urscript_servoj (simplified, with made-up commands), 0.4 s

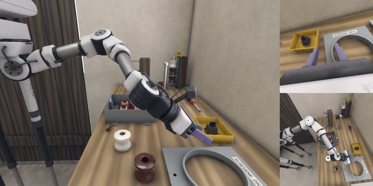R joints -13 108 116 89 131 59 -99, 925 -246 72, 82 1 -58, 1 -100 0, 50. Torso joints 608. Base. Camera 720 -602 330, 3 94 -33, 100 -3 1
servoj([-0.2244, 1.8884, 2.0261, 1.5514, 2.2951, 1.0276, -1.7307])
rq_move(140)
set_torso([0.608])
set_base([0.000, 0.000, 0.0000])

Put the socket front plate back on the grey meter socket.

servoj([-0.2235, 1.8868, 2.0268, 1.5481, 2.2936, 1.0262, -1.7284])
set_base([0.003, 0.000, 0.0000])
